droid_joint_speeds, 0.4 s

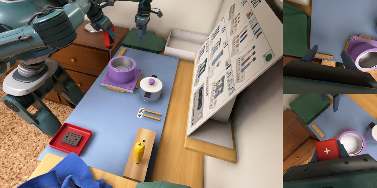R joints 111 -5 -88 104 85 -65 55, 311 205 239, 26 46 -85, 87 -49 0, 42. L joints 90 68 -78 102 93 -102 33, 436 365 182, -1 0 -100, 0 -100 0, 76. Torso joints 389. Base. Camera 662 -544 654, -15 68 -71, 96 28 7

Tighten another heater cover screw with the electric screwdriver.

[-0.12, -0.14, -0.04, -0.26, 0.02, 0.08, -0.35, 0.71, 0.00, 0.00, 0.00, 0.00, 0.00, 0.00, 0.00, 0.31, 0.000, 0.000, 0.000, 0.000]
